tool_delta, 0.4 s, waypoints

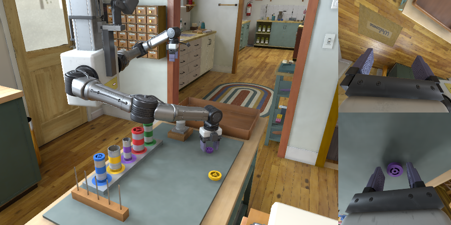R 198 653 1078, 0 100 0, 96 0 29, 55. L 34 378 1817, 0 100 0, -21 0 -98, 94. Base. Camera 1513, 0 40 92, 100 0 0

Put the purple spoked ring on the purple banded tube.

R500500512500500500477 L500500500 B500500500
